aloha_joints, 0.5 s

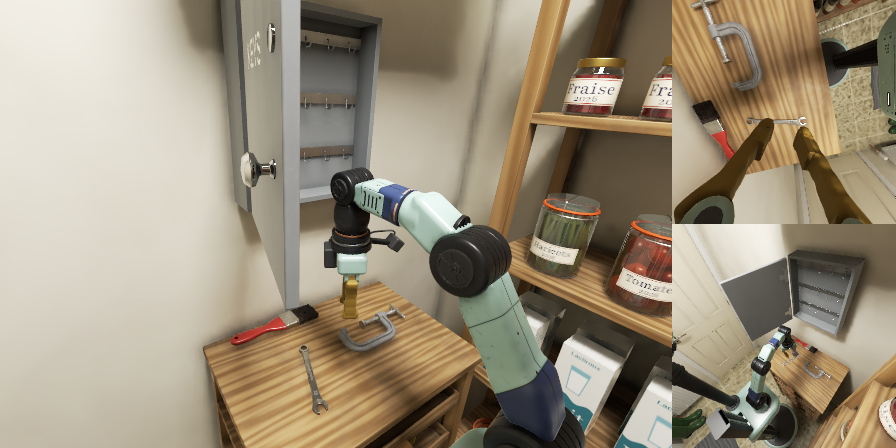R joints -7 24 62 -3 93 -50, 377 27 1163, 1 -5 -100, -84 54 -4, 26. Torso joints 797. Camera -4 343 1519, 75 -55 -38, -57 -82 5
[-0.121, 0.421, 1.089, -0.054, 1.625, -0.881, 0.26, 0.797]

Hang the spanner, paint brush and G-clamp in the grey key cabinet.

[-0.185, 0.506, 1.188, -0.084, 1.403, -1.446, 0.26, 0.797]
